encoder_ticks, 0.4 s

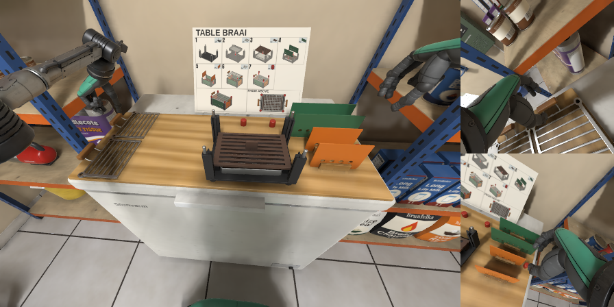R joints 85 74 -52 110 77 -76 41, 543 -307 206, 6 18 -98, 100 -8 5, 36, tips 15 21 124, 24 72 125, 6 73 125, -10 41 66, -21 39 60. L joints 101 36 -89 39 55 -93 91, 656 483 76, 0 -4 -100, 0 -100 4, 48, tips 15 -15 124, 24 -78 125, 7 -78 125, -10 -40 66, -21 -39 59. Torso joints 201. Base. Head 5 36. Camera 163 8 400, 69 8 -72, 9 -100 -2
3012,2896,1461,3297,2923,1184,2516,36,15,21,124,24,72,125,6,73,125,-10,41,66,-21,39,60,3195,2462,1034,2490,2668,996,3085,48,15,-15,124,24,-78,125,7,-78,125,-10,-40,66,-21,-39,59,201,0,0,2048,2109,2456

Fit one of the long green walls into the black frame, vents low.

3207,2813,1254,3290,2864,1190,2562,36,15,21,124,23,72,125,6,73,125,-10,41,66,-21,39,60,3197,2465,1034,2494,2668,993,3086,48,15,-15,124,24,-79,125,7,-78,125,-10,-40,66,-21,-39,59,201,0,0,2048,2110,2456
